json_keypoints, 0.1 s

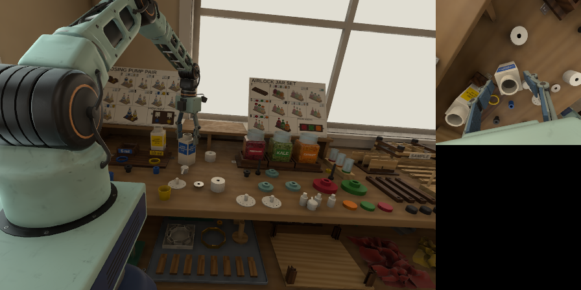R 638 -124 981, -1 -1 -100, -56 -83 1, 80. Base. Camera -255 -218 1289, 94 -4 -35, -2 -100 8
{"arm": {"points": [638.5, -123.1, 1100.8, 665.6, -82.5, 980.4, 609.5, -165.1, 981.3]}, "base": [0.0, 0.0, 0.000]}

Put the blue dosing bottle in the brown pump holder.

{"arm": {"points": [637.1, -123.2, 1086.8, 664.6, -82.6, 966.4, 608.5, -165.2, 967.2]}, "base": [-0.1, -0.2, 0.000]}
